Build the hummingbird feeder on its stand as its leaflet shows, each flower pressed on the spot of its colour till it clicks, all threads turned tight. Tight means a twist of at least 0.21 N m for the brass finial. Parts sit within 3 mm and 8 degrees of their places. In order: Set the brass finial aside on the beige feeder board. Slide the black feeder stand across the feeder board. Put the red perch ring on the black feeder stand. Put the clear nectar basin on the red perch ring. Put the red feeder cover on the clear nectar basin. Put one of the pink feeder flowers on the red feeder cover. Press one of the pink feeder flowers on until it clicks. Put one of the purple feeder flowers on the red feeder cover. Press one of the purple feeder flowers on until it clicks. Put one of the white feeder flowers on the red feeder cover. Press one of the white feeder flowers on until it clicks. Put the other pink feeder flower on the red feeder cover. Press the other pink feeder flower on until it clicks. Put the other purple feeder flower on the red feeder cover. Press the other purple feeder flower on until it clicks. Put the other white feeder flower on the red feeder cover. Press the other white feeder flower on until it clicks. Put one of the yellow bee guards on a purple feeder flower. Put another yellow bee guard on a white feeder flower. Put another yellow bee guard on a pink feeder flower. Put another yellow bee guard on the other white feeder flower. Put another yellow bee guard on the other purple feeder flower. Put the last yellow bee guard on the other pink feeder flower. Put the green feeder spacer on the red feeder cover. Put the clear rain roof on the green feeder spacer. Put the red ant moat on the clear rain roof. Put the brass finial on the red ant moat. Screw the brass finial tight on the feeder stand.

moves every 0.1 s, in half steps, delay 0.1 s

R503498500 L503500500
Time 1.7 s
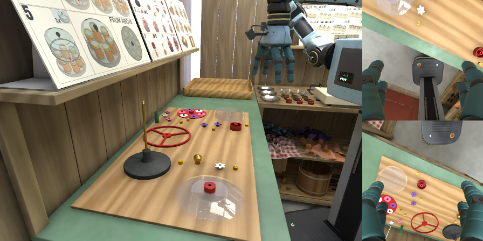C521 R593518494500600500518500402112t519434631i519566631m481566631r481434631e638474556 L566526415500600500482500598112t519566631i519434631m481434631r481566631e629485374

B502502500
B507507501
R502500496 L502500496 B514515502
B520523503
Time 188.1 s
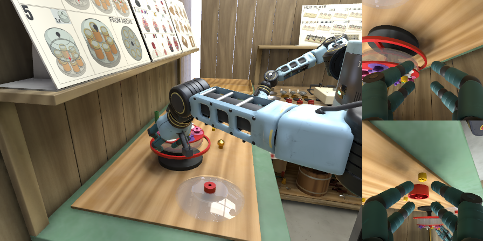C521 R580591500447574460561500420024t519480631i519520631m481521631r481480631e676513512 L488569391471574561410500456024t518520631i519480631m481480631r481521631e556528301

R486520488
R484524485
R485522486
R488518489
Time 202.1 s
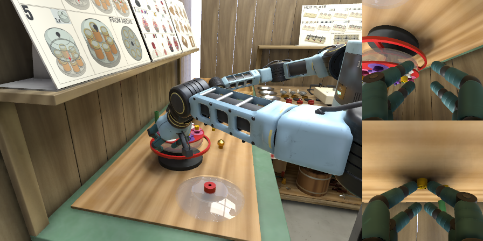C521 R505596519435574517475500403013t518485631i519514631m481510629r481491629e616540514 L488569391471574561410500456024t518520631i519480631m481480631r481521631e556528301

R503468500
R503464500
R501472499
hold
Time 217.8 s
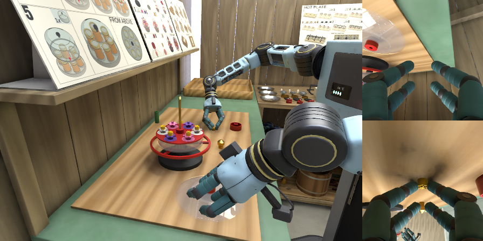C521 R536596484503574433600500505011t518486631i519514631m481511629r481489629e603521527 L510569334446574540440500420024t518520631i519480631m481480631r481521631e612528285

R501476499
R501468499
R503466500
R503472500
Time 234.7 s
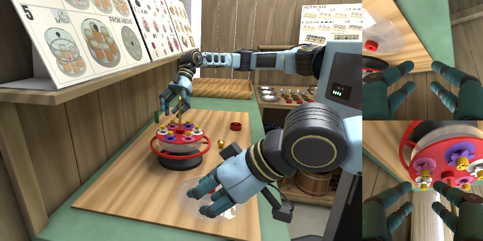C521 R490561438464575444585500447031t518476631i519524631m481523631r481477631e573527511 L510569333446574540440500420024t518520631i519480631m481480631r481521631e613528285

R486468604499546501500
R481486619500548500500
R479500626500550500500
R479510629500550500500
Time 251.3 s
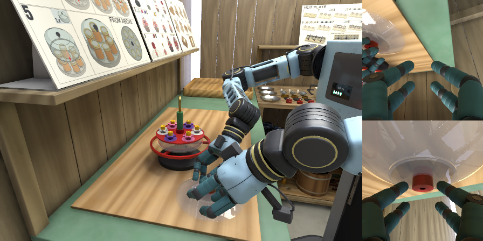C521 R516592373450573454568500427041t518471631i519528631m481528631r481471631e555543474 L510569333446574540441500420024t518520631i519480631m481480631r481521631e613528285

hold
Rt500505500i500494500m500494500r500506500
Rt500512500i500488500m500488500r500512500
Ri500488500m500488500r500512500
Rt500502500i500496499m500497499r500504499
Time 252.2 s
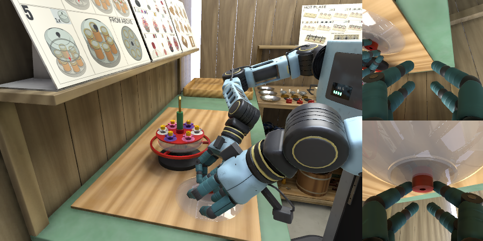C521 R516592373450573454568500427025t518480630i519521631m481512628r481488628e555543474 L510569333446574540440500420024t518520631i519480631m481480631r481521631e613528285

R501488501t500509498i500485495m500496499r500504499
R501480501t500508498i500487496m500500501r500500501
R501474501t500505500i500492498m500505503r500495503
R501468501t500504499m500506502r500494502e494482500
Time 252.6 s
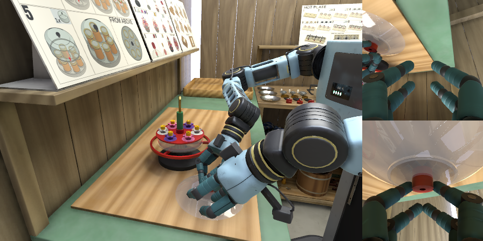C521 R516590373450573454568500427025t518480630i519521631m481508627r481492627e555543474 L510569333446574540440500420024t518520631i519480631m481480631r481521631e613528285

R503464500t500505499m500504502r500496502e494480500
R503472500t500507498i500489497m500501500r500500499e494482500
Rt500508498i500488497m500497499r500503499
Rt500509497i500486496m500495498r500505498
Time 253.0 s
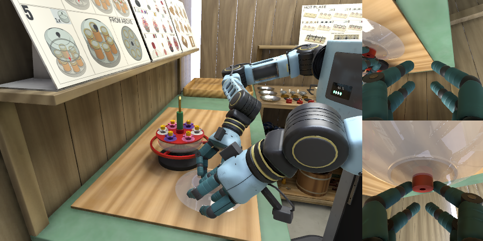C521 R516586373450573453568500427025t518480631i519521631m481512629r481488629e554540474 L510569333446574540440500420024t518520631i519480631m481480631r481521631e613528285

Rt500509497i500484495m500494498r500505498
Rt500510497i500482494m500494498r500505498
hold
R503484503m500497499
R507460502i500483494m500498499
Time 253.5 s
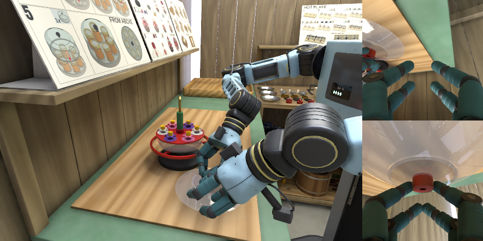C521 R516585373450573454568500427024t518480631i519521631m481506627r481493627e554539474 L510569333446574540440500420024t518520631i519480631m481480631r481521631e613528285

R511428501500498500500
R520398501500496500500
R522378507500496500500e491446505
R523368514500496500500e494438514
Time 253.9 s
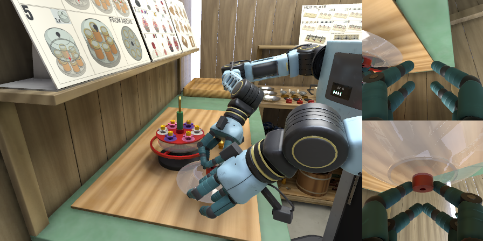C521 R518576373451573453569500427024t518480631i519521631m481507627r481493627e553536475 L510569333446574540440500420024t518520631i519480631m481480631r481521631e613528285

R517364525
R511366539
R499372555500502500500
R486382572500504500500
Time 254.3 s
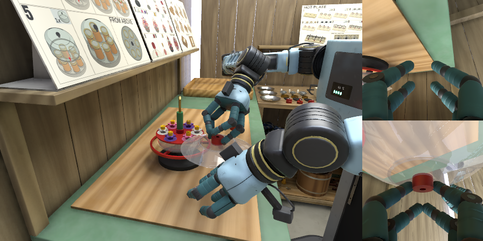C521 R520554376451573452570500428024t518480631i519521631m481507627r481493627e552526478 L510569333446574540440500420024t518520631i519480631m481480631r481521631e613528285

R474394585500506500500
R465406596500506500500
R456422607501506499500
R446436613500506500500e535482566
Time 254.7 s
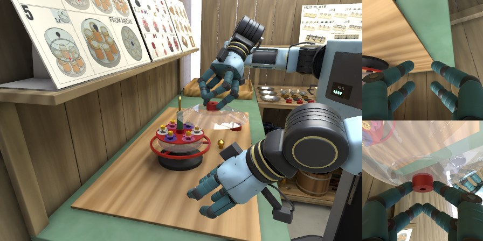C521 R518538387450573453568500427024t518480631i519521631m481507627r481493627e555519486 L510569333446574540440500420024t518520631i519480631m481480631r481521631e613528285

R439456617e539490567
R433474620500502500500
R433490611500498500500
R437506597
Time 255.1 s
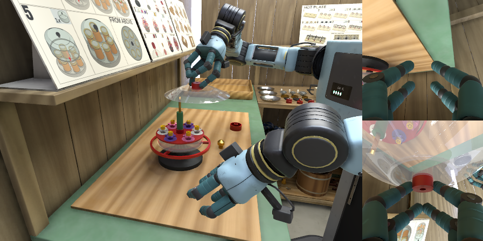C521 R508528405449573454566499425024t518480631i519521631m481507627r481493627e561517498 L510569333446574540440500420024t518520631i519480631m481480631r481521631e613528285

R448516574500496500500
R462524548
R477522526
R489514512
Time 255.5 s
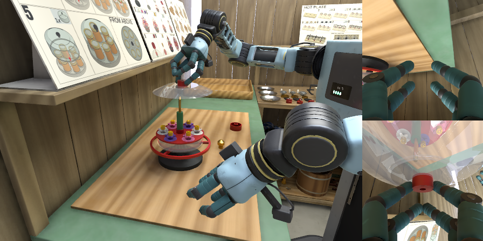C521 R497529421451573453568499427024t518480631i519521631m481507627r481493627e566519504 L510569333446574540440500420024t518520631i519480631m481480631r481521631e613528285

hold
hold
hold
R503508500
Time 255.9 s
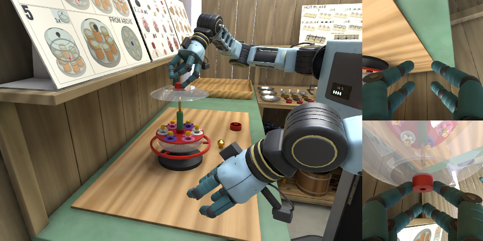C521 R496531423451573453568499427024t518480631i519521631m481507627r481493627e566520504 L510569333446574540440500420024t518520631i519480631m481480631r481521631e613528285

R503518500
R503526500
R504526499
R504524499
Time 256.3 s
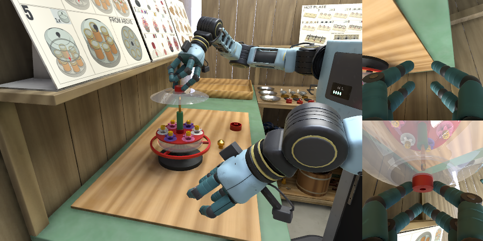C521 R496534423450573453568499427024t518480631i519521631m481507627r481493627e567521505 L510569333446574540440500420024t518520631i519480631m481480631r481521631e613528285

R503520500
R503518500
R503516500
hold
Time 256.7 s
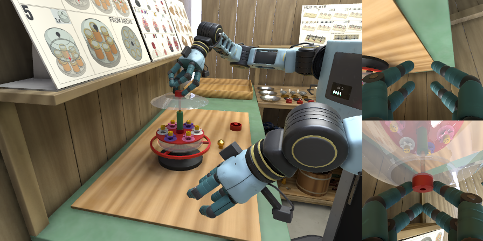C521 R496538423450573453568499426024t518480631i519521631m481507627r481493627e567522506 L510569333446574540440500420024t518520631i519480631m481480631r481521631e613528285

hold
R503500500
hold
hold
R503506500
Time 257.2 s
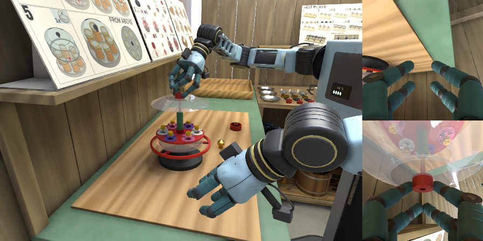C521 R496539423450573453568499427024t518480631i519521631m481507627r481493627e568523506 L510569333446574540440500420024t518520631i519480631m481480631r481521631e613528285

R503516500
R503522500
R503524500
R501524501
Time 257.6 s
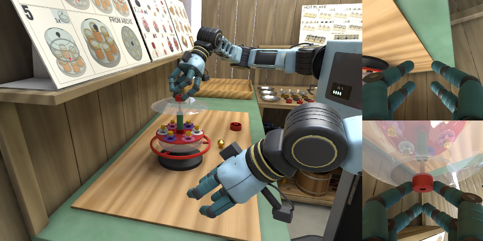C521 R496542422451573453568499427024t518480631i519521631m481507627r481493627e568523506 L510569333446574540440500420024t518520631i519480631m481480631r481521631e613528285

R503526500
R503532500
R503536500
R503532500
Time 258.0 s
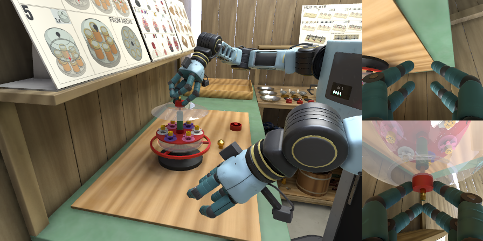C521 R496547422450573453568499426024t518480631i519521631m481507627r481493627e569525507 L510569333446574540440500420024t518520631i519480631m481480631r481521631e613528285

R503526500
R503514500500498500500
Rt500508498i500487496r500502499
Rt500503499i500496499m500499500r500501500
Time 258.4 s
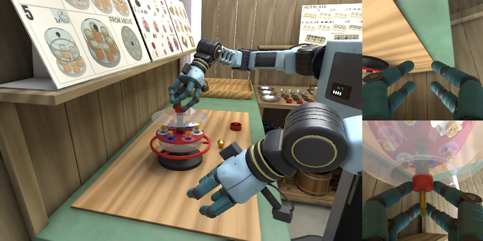C521 R496551422451573453568499427024t518480631i519521631m481507627r481493627e569526507 L510569333446574540440500420024t518520631i519480631m481480631r481521631e613528285

Rt500499500i500501500m500501500r500499500
Rt500497500i500503500m500503500r500497500
Rt500495500i500505500m500505500r500495500
Rt500490500i500509500m500516503r500485503
Rt500494500i500505499m500517503r500484503
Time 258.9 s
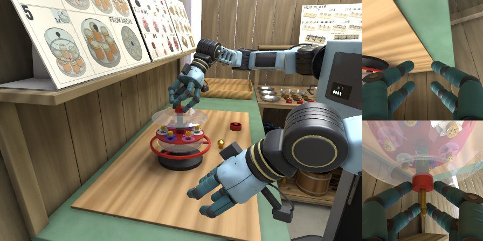C521 R496551422451573453568499427031t518477631i519524631m481509627r481490627e569526507 L510569333446574540440500420024t518520631i519480631m481480631r481521631e613528285

Ri500502500m500514503r500486503
Rm500509502r500491502
Rt500501500m500505501
hold
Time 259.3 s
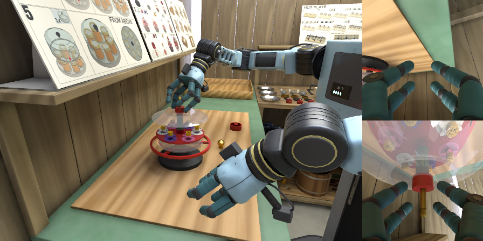C521 R496551422451573453568499427042t518471631i519529631m481525631r481475631e569526507 L510569333446574540440500420024t518520631i519480631m481480631r481521631e613528285

Rr500498500
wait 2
R515490511
R528480526
R543474539
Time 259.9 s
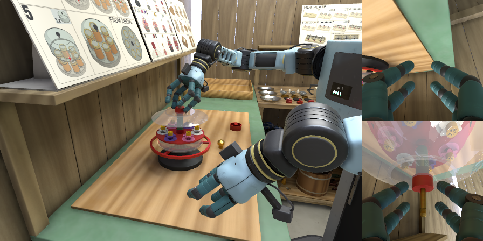C521 R496551423451573453568499427041t518472631i519529631m481528631r481471631e570526508 L510569333446574540440500420024t518520631i519480631m481480631r481521631e613528285

R553476547t500494500i500506500m500506500r500494500
R557478551500496500500t500489500i500511500m500512500r500489500
R558478555501490499500
R569486570501480499500m500507500
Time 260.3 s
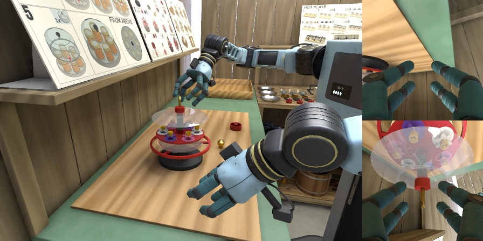C521 R504547430451573453569499427050t518466631i519533631m481533631r481467631e577524514 L510569333446574540440500420024t518520631i519480631m481480631r481521631e613528285

R582496588501472499500
R590512602501468499500
R592524608500466500500
R592534608500466500500e639472531
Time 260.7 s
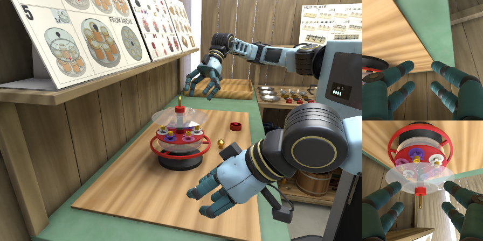C521 R514546441456574448576500435062t518461631i519539631m481539631r481461631e594520524 L510569333446574540440500420024t518520631i519480631m481480631r481521631e613528285

R589542608500466500500e628478517
R587550605500466497500e611490507
R587556605500466497500
R587562602501466499500
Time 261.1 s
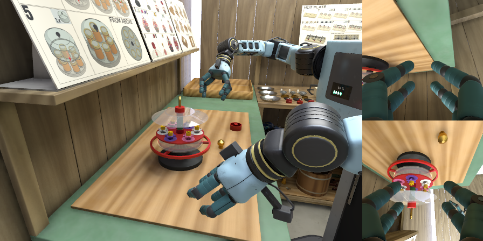C521 R531553461468574441588500452062t518461631i519539631m481539631r481461631e617516528 L510569333446574540440500420024t518520631i519480631m481480631r481521631e612528285

R585566601500466500500
R583570598500466500500
R581574596501468499500e546506491
R580582592501470499500e539508492
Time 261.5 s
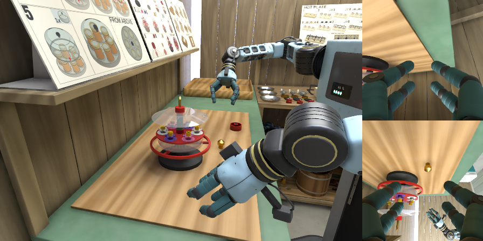C521 R545564477479573435595500470062t518461631i519539631m481539631r481461631e631515527 L510569334446574540440500420024t518520631i519480631m481480631r481521631e612528286

R578586586501470499500e527508494
R570590569501472499500e511506498
R560588548503474500500e496508501
R543574523504480499500e487506504
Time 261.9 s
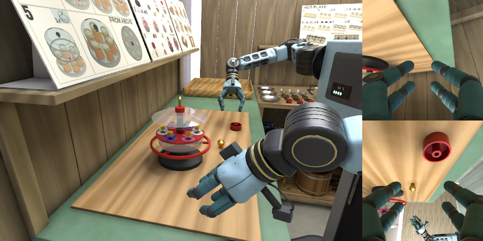C521 R557577491490573433599500486062t518461631i519539631m481539631r481461631e637516526 L510569334446574540440500420024t518520631i519480631m481480631r481521631e612528286

R527556503504486499500e487506504
R513532494501492499500
hold
R503504497
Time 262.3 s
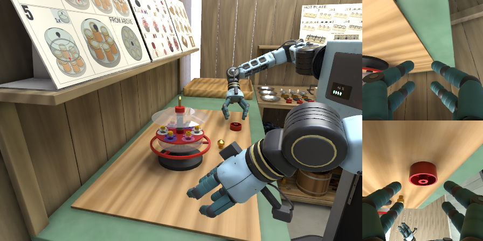C521 R563588494497574433600500496062t518461631i519539631m481539631r481461631e635518526 L510569334446574540440500420024t518520631i519480631m481480631r481521631e612528286

hold
hold
hold
R502510487
R501522477
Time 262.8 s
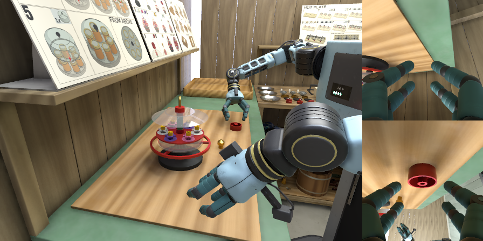C521 R563589494498574433600500496062t518461631i519539631m481539631r481461631e635518526 L510569334446574540440500420024t518520631i519480631m481480631r481521631e612528286

R500530470
R500530473
R501524477
R501518483
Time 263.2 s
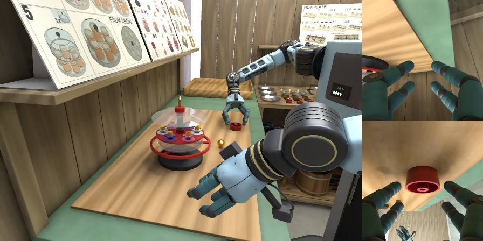C521 R563594489498574433600500496062t518461631i519539631m481539631r481461631e632518527 L510569334446574540441500420024t518520631i519480631m481480631r481521631e612528286

hold
R502504493
hold
hold
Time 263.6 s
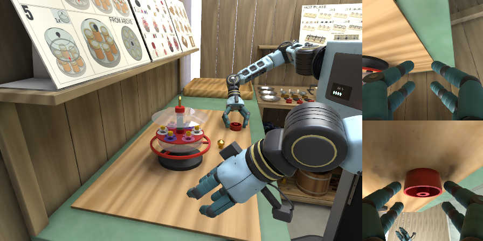C521 R563596488498574433600500496062t518461631i519539631m481539631r481461631e631518527 L510569334446574540440500420024t518520631i519480631m481480631r481521631e612528286

hold
Rt500506500i500494500m500494500r500506500
Rt500512500i500488500m500488500r500512500
Rt500512500m500488500r500512500
Rt500502500i500497500m500497500r500503500
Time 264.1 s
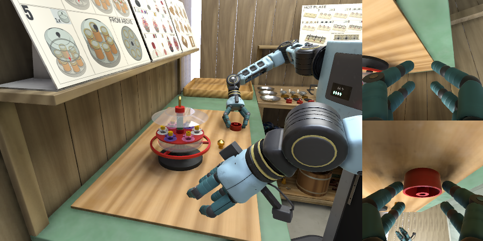C521 R563596487498574433600500496052t518466631i519535632m481535631r481465631e631518527 L510569334446574540440500420024t518520631i519480631m481480631r481521631e612528286

Rt500504499i500491498m500495499r500505499
Rt500508498i500483496m500490497r500510497
Rt500510498i500482496m500487497r500513497
R501494499t500514498i500480496m500487497r500513497
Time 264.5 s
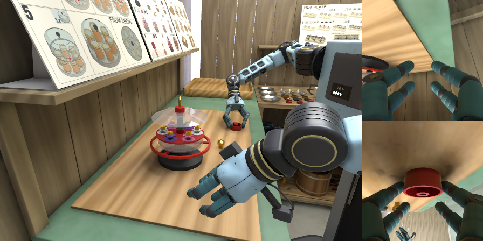C521 R563596487498574433600500496049t518468631i519533631m481526630r481474630e631518527 L510569334446574540440500420024t518520631i519480631m481480631r481521631e612528286

R501488499t500514497
R503480500
R503474500
R501468501
